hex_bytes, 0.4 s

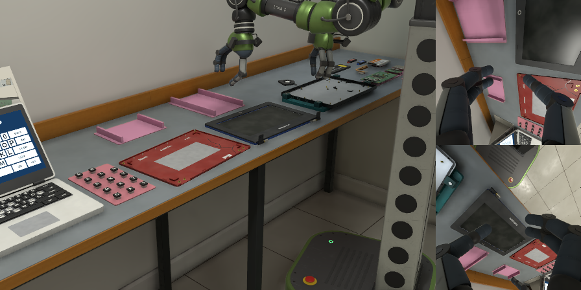R 305 447 1587, -11 99 -11, 17 -9 -98, 51, tips 0 -35 131, 12 33 132, -12 33 132. L 24 432 1570, -37 89 26, 53 44 -72, 50, tips 0 34 145, 12 -33 146, -12 -33 147. Base. Camera 605, 0 39 92, 100 1 0

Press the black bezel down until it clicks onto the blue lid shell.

done
